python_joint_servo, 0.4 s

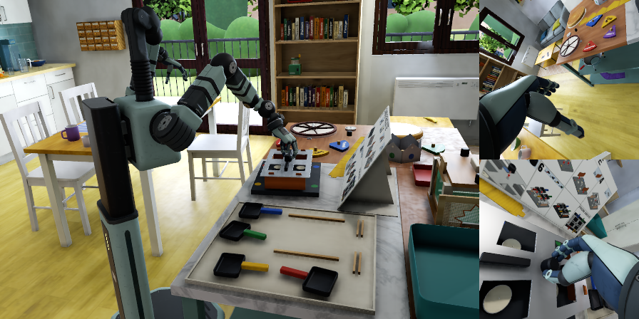R joints 133 -13 17 92 51 -33 67, 531 -198 957, 1 0 -100, 22 -98 0, 28, tips 14 16 105, 20 56 105, 5 57 105, -8 36 47. L joints 161 -7 -86 110 -78 -31 -15, 346 424 1200, 0 0 -100, -100 0 0, 81, tips 13 10 103, 18 -89 104, 3 -89 105, -11 -90 102. Torso joints 718. Base. Camera -368 -1380 1518, 46 81 -36, 86 -51 -5
right.servo_j([2.321, -0.227, 0.302, 1.611, 0.888, -0.570, 1.178])
right.gripper.move(0.028)
right.move_thumb(0.014, 0.016, 0.105)
right.move_index(0.020, 0.056, 0.105)
right.move_middle(0.005, 0.057, 0.105)
right.move_ring(-0.008, 0.036, 0.047)
left.servo_j([2.803, -0.128, -1.497, 1.919, -1.361, -0.545, -0.257])
left.gripper.move(0.081)
left.move_thumb(0.013, 0.010, 0.103)
left.move_index(0.018, -0.089, 0.104)
left.move_middle(0.003, -0.089, 0.105)
left.move_ring(-0.011, -0.090, 0.102)
torso.move(0.718)
base.move(0.000, 0.000, 0.000)

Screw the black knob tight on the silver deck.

right.servo_j([2.456, -0.115, 0.270, 1.894, 0.618, -0.132, 0.795])
right.gripper.move(0.036)
right.move_thumb(0.012, 0.015, 0.104)
right.move_index(0.020, 0.062, 0.105)
right.move_middle(0.005, 0.063, 0.105)
right.move_ring(-0.008, 0.035, 0.053)
